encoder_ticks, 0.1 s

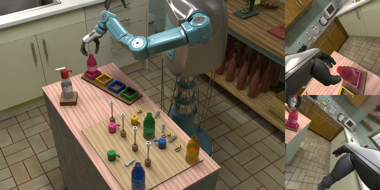R joints 27 122 -38 132 81 -30 39, 357 -426 1124, 0 0 -100, 100 0 0, 96, tips 15 -12 123, 21 106 124, 4 106 125. L joints 75 1 -73 76 32 -91 72, 555 -38 1057, 0 1 -100, -100 -9 0, 38, tips 15 -20 124, 24 -73 125, 6 -73 125. Torso joints 396. Base. Camera 609 1622 2098, -16 -76 -63, -98 20 0
2351,3440,1616,3547,2972,1706,2494,96,15,-12,123,21,106,124,4,106,125,2904,2058,1223,2918,2410,1012,2865,38,15,-20,124,24,-73,125,6,-73,125,396,0,0,2048

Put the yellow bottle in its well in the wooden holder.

2352,3441,1616,3548,2973,1706,2493,96,15,-12,123,21,106,124,4,106,125,2894,2167,1232,3077,2443,992,2842,38,15,-20,125,24,-73,125,6,-73,125,395,0,0,2048
